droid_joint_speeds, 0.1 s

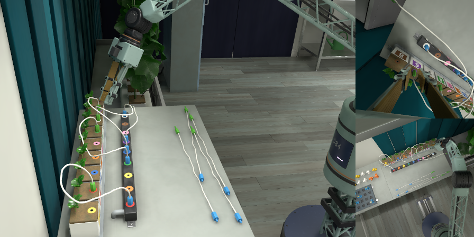R joints 22 56 70 38 41 -79, 1069 -279 949, 42 26 -87, -51 86 1, 28. Torso joints 133. Base. Camera 1007 1042 1583, -16 -86 -49, -99 16 4

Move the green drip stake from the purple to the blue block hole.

[-0.06, 0.10, -0.12, -0.03, -0.01, 0.09, 0.84, 0.000, 0.000, 0.000, 0.00]
